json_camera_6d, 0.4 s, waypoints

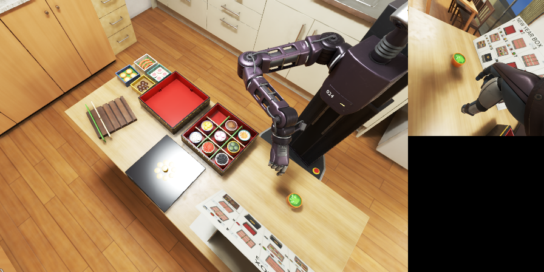R 275 107 818, -2 46 89, 3 89 -46, 43, tips 12 1 104, 13 77 105, 5 37 62, -8 34 55, -18 33 50. Base. Camera 879, 2 -46 -89
{"arm": {"position": [0.275, 0.107, 0.818], "rotation": [0.999, -0.016, 0.032, 0.029, 0.890, -0.455], "gripper": 0.043, "thumb": [0.012, 0.001, 0.104], "index": [0.013, 0.077, 0.105], "middle": [0.005, 0.037, 0.062], "ring": [-0.008, 0.034, 0.055], "little": [-0.018, 0.033, 0.050]}, "base": [0.000, 0.000, 0.000]}

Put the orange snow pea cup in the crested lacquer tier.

{"arm": {"position": [0.345, 0.211, 0.783], "rotation": [0.999, -0.015, 0.033, 0.029, 0.887, -0.460], "gripper": 0.043, "thumb": [0.012, 0.001, 0.105], "index": [0.013, 0.077, 0.105], "middle": [0.005, 0.036, 0.061], "ring": [-0.008, 0.034, 0.056], "little": [-0.018, 0.033, 0.050]}, "base": [0.000, 0.000, 0.000]}
